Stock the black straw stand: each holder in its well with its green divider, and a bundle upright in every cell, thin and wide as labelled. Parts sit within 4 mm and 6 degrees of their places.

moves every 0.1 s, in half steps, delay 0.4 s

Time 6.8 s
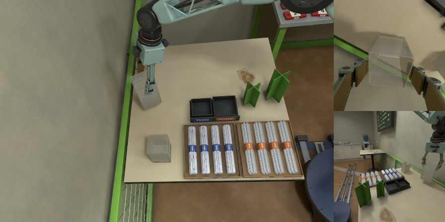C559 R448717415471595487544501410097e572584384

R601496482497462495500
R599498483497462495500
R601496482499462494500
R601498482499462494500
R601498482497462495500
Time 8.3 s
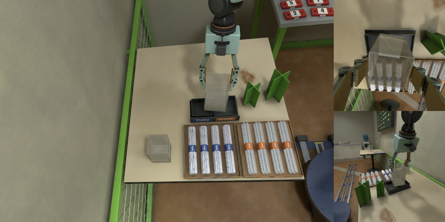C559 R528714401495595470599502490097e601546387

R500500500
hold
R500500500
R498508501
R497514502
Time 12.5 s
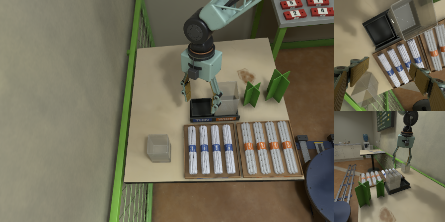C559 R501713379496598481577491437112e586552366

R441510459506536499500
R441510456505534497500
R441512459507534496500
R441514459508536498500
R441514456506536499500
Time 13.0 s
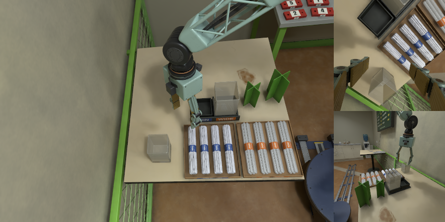C559 R485716368496599488552492415112e577560355

R442514457506536499500
R441516459506534499500
R447518462506532499500
R455522466504528500500
R468524477503518501500
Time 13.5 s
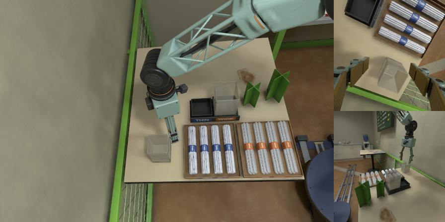C559 R469719356499600495520495402112e567572345

R482524485503510501500
R493514492
hold
R499498503499500503500
hold
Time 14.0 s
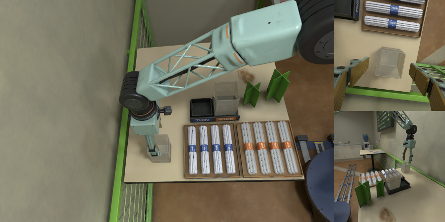C559 R457724348501600500496500400112e559585339

R500502500
R501512502
R501526502500498500500
R501542502500496500500
R501548502
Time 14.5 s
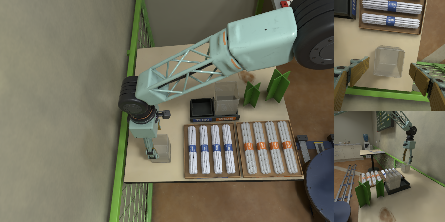C559 R456726347501600500494500400112e560585339

R501546502
R500536500499500503500
R499516498
hold
hold
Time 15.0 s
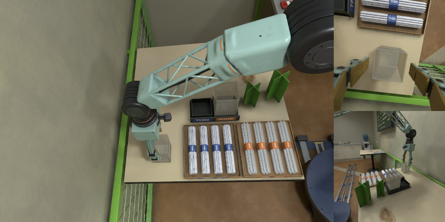C559 R456735348501600500496500400112e557591339

R500500500500500500471
hold
R500500500
hold
hold
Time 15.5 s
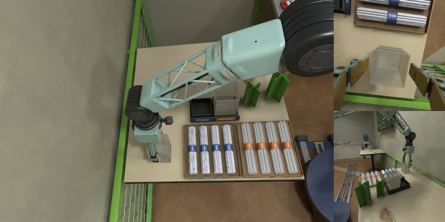C559 R456738347500600500496500400112e557591339

hold
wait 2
R500486500
R502470503
R513448513
R526438529
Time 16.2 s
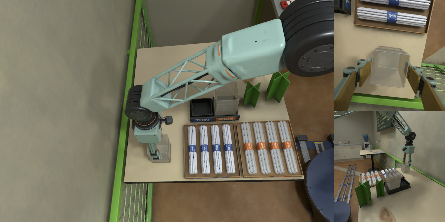C559 R456738347500600500496500400085e557591339

R546442550
R560454567
R569468578
R572476578501498497500
R575484579
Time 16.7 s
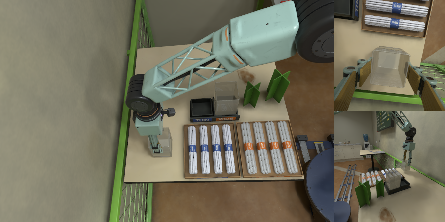C559 R462726353499600500496500400085e563579342

R575490579
R573494580
R573498580
R575500579
R574504577
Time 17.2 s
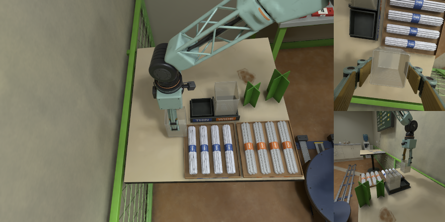C559 R481720374498600500497500400085e574563355

R567512570501498497500
R556520560
R538524540
R519524521
R506518506
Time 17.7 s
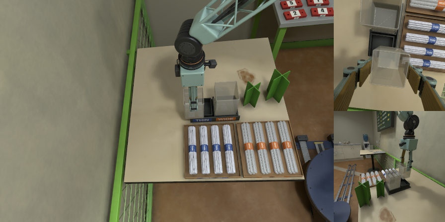C559 R501721395498600499498499400085e584556368

hold
hold
hold
R500508500
R498516501502502499500
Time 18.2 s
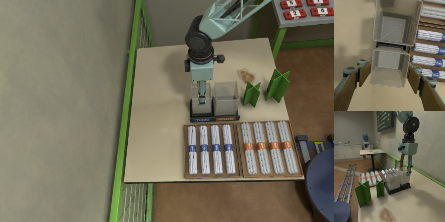C559 R506726401499600500498499400085e584557372

R498522501
R499524498500500500500
R500528500
R500542500
R501546502
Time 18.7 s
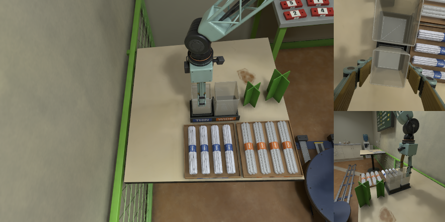C559 R506728401500600500497500400086e583559372

R503542501
R504534502
R504528502
R504526502496500500492
hold
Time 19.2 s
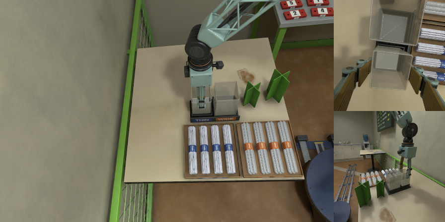C559 R505733400499600502498502400089e581562372

hold
hold
hold
R503512505
R503498505
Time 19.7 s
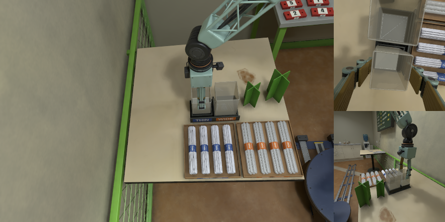C559 R505733400499600502497502400088e581562372

R504484502497500499500
R502474499499500498504
R500478500
hold
hold
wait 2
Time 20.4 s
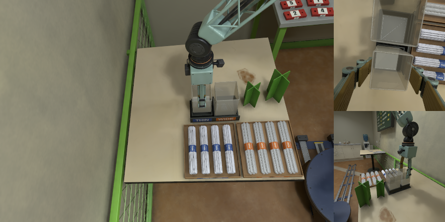C559 R506730401499600500497500400088e582559372

R500500500497500502500
R500502500494500501500
R498502501489500502500
R498504501487500501500
R498502501487500501500
R499502498489500502500
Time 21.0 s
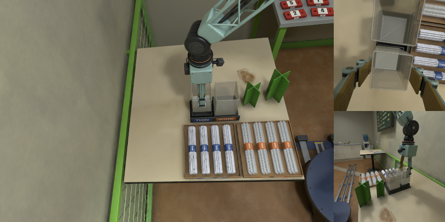C559 R506730401499600499498499400088e583560373

hold
hold
hold
R500504500
R502508499
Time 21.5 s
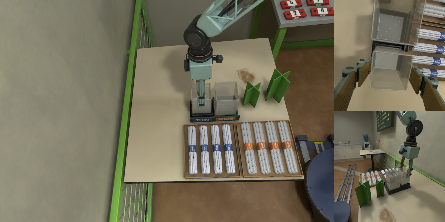C559 R505730401499599489498489401088e583562378

R503512501
R503512501
R500512500
R500510500
R500510500
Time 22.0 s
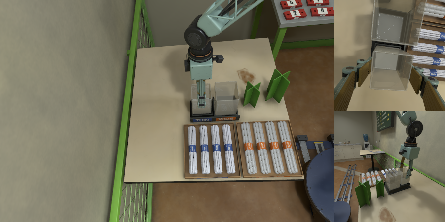C559 R506731400499599489498489401088e582562378

R500510500
R500510500
R500510500
R500512500
R500512500
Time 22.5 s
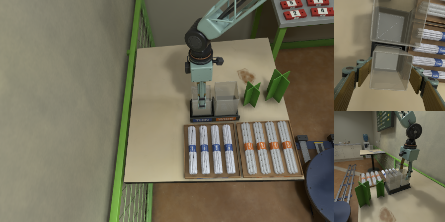C559 R506735401499599489498489401088e581564379

R500512500
R500512500
R500512500
R500510500
R500510500
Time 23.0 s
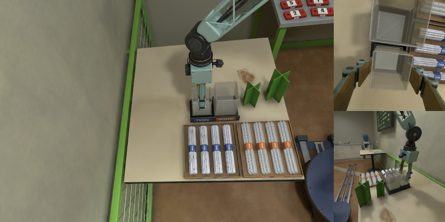C559 R506738401499599489498489401088e580566379

R500508500
hold
hold
R500500500500500500511
hold
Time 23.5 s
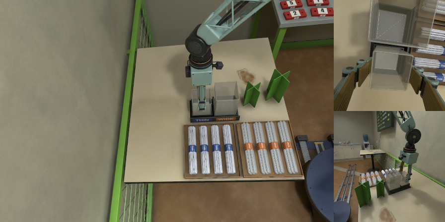C559 R506741401499599489498489401088e579568380

hold
hold
hold
hold
hold
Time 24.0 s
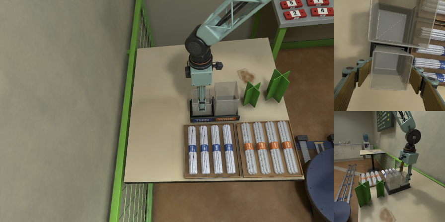C559 R506741401499599489498489401094e579568379

hold
R500488500
R500472500
R500454500
R500446500
R502438499
R505432501499500498460
R524428505501502497460
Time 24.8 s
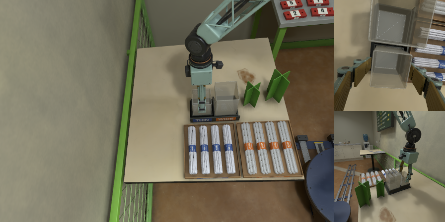C559 R506737401498599490498490401100e581564378

R546426507503504498460
R572438508503508498461
R589458510503510498500
R598480512505510497500
R603490513504510495500
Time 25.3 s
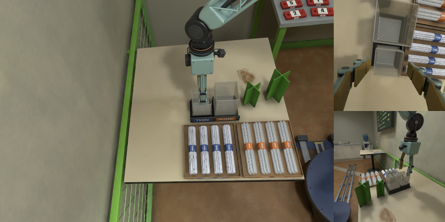C559 R509719401499600490496490401091e591551376

R603500513504510495500
R605506512504510495500
R604510511506510494500
R599520511506510494500
R588528511504508495500
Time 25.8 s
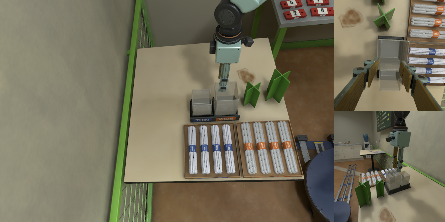C559 R534711404497600495487495401059e607535375

R573534510503508494500
R545534506
R523530503
R508518502501500497500
hold
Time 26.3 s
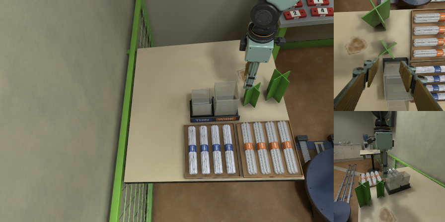C559 R560715407498600499479499402059e615530378

R499500498
hold
hold
hold
R500514500
